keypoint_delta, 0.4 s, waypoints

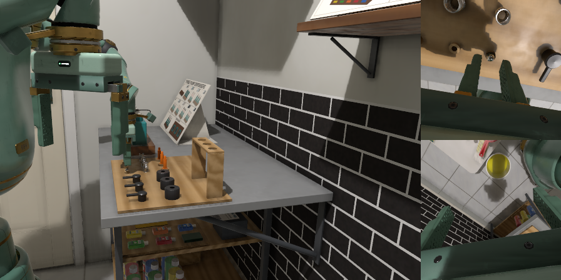R -178 118 460, -1 100 0, -96 0 29, 110. L -256 323 1031, 1 100 0, 31 0 -95, 26. Base. Camera 375, 1 23 97, 100 -3 0

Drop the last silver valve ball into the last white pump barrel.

R500500500 L499524500501500500501501500 B500500500
